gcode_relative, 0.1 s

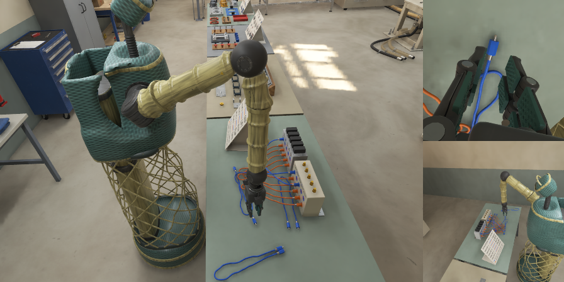R 527 -479 84, -1 -7 -100, -100 -10 2, 28. Base. Camera 307 -1196 1141, 4 76 -65, 99 -10 -5

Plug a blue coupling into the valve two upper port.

G91 G1 X0.8 Y-0.6 Z-14.9
